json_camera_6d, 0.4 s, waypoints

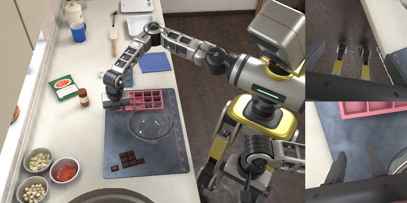R -149 57 1243, 1 68 73, 98 -14 11, 37. L 249 258 829, 0 68 73, -83 -41 38, 110. Base. Camera 1011, 0 -68 -73
{"right": {"position": [-0.149, 0.057, 1.243], "rotation": [-0.179, -0.721, 0.670, 0.984, -0.138, 0.115], "gripper": 0.037}, "left": {"position": [0.249, 0.258, 0.829], "rotation": [-0.562, 0.606, -0.563, -0.827, -0.413, 0.381], "gripper": 0.110}, "base": [0.000, 0.000, 0.000]}

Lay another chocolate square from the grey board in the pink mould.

{"right": {"position": [-0.163, 0.176, 1.147], "rotation": [-0.270, -0.708, 0.653, 0.963, -0.198, 0.183], "gripper": 0.037}, "left": {"position": [0.249, 0.258, 0.829], "rotation": [-0.562, 0.606, -0.563, -0.827, -0.413, 0.381], "gripper": 0.110}, "base": [0.000, 0.000, 0.000]}
